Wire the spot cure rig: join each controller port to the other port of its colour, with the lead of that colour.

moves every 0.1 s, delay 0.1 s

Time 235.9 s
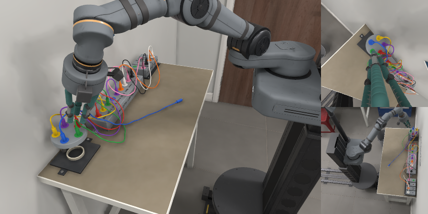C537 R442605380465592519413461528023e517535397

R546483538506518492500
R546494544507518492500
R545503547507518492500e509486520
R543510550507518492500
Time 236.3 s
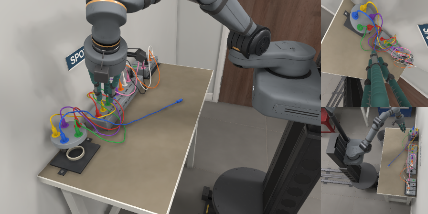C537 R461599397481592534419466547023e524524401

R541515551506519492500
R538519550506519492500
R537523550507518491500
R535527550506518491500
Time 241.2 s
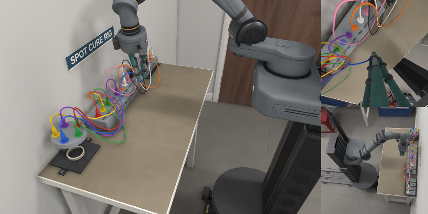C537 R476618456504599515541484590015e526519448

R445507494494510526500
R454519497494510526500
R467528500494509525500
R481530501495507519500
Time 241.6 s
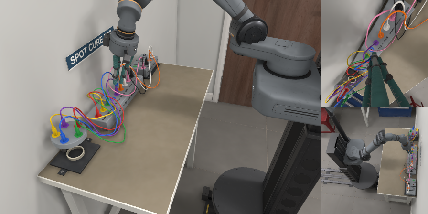C537 R455623455469595510555509583015e527520450

R493526499496504512500
R499517497497502506500
R501508497
hold
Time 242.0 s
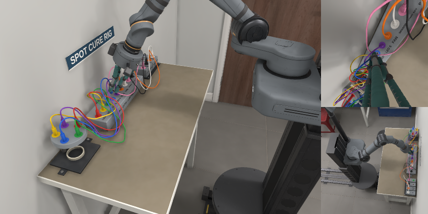C537 R451631455455589507557523579015e525523452

hold
hold
R501501500
hold
hold
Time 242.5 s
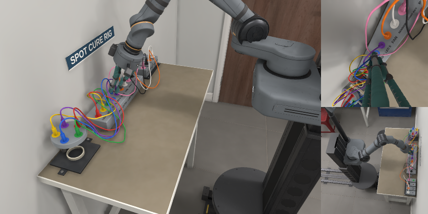C537 R451632454455589507557523579015e525523452

hold
R500505500
R501509499501499500500
R500509499
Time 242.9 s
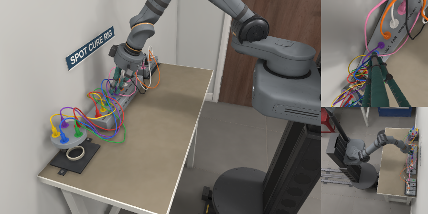C537 R452634454455589507557523579015e525524452

R500508500
R500508500
R500508500
R501508500
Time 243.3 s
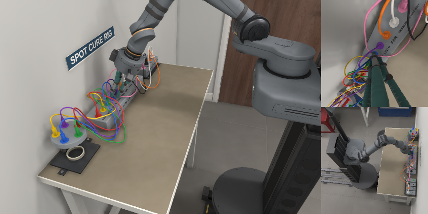C537 R452637454455589507557522580015e524527452

R501510500
R502512500
R502514500499500499500
R503513500
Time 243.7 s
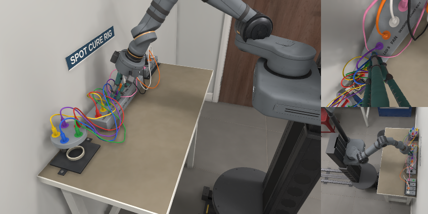C537 R452639454454588507556523580015e525530453

R503513500
hold
hold
R502508500
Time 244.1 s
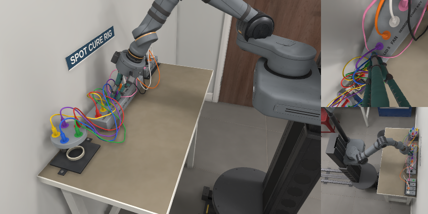C537 R452639454453588507556524579015e525531454

R502504500500500497507
R501501500
R501499500
hold
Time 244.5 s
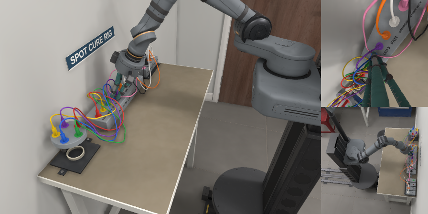C537 R452639454455589507556523579016e524529453

hold
R500499500500500500510
R500499500500500500508
R500499500
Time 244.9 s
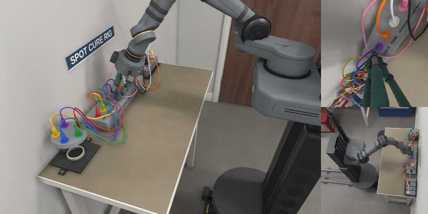C537 R452639454455589507556523579023e524529453

hold
R501498500
R507489499
R514477498
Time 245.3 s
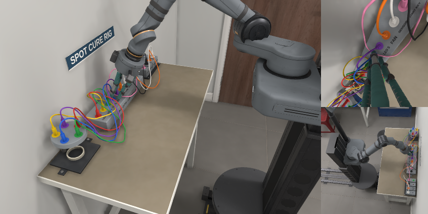C537 R452638454455589507556523579024e524528453

R523466496
R531460493500500499540
R538460490500500499540
R542463488500500499540
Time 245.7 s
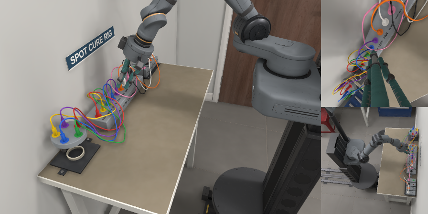C537 R463622452455589507556523580028e535516453

R547467488500500499539
R551471486
R551477485
R549483485
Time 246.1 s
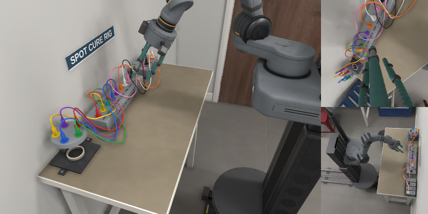C537 R483607446454589507556523580061e557504453

R541489487
R530494490
R517498494
R506500497
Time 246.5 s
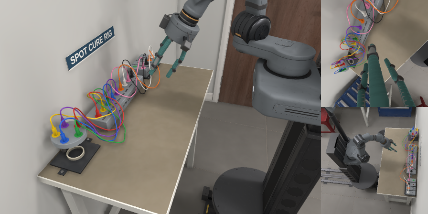C537 R500602441454589507556523580070e575500456

hold
R500501499
Re499501504
R501500500
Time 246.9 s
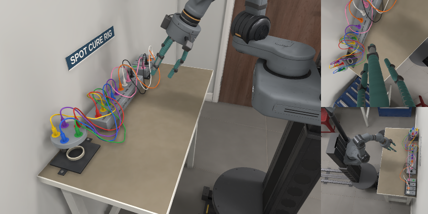C537 R500603441455589507556522580070e575500456

hold
hold
hold
hold
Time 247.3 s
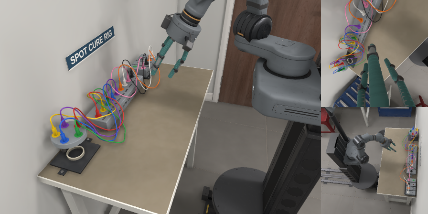C537 R500603441455589507556522580070e575500457

hold
hold
hold
hold
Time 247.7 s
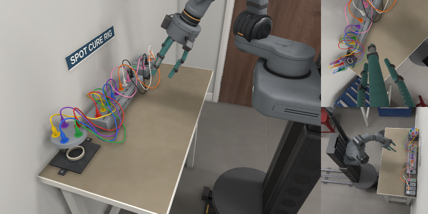C537 R500603441455589507556522580070e575500457

hold
hold
hold
hold
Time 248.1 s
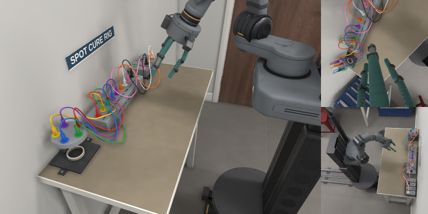C537 R500603441455589507556522580070e575500457

hold
hold
hold
hold
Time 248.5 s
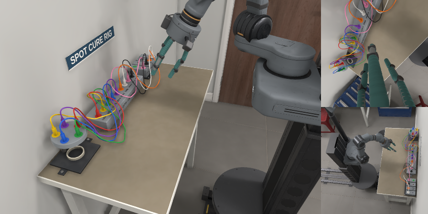C537 R500603441455589507556522580070e575500457

done
